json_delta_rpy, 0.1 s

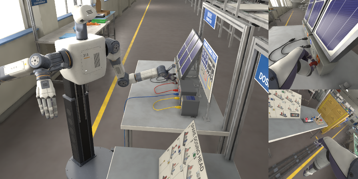R 361 -422 326, 0 0 -100, 91 -42 0, 96, tips 15 -12 123, 21 106 124, 4 106 125, -13 107 122, -28 104 102. L 339 713 56, 50 36 -79, 59 -81 0, 0, tips 12 -41 122, 15 -66 126, 6 -45 63, -10 -43 56, -22 -42 51. Base. Camera 1210 -822 863, -59 67 -45, 75 66 0

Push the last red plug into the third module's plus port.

{"left": {"position": {"x": -3.1, "y": -0.4, "z": -0.3}}}
